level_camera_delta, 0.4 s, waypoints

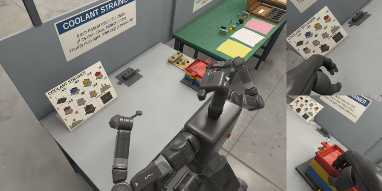R 509 1070 1164, -34 94 4, -86 -33 39, 19, tips 15 30 124, 21 63 125, 4 64 125, -12 63 121, -28 65 109. L -126 1025 655, 7 100 6, 61 0 -79, 28, tips 15 -25 124, 24 -68 125, 6 -69 125, -10 -40 66, -22 -39 59. Base. Camera 1188, 0 75 66, 100 0 0

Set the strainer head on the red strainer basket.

R500405494500500500499t500501500i500501500m500500500r500500500l500500500 L500500500500500500501t500500500i500501500m500501500r500500500l501500499 B500500500
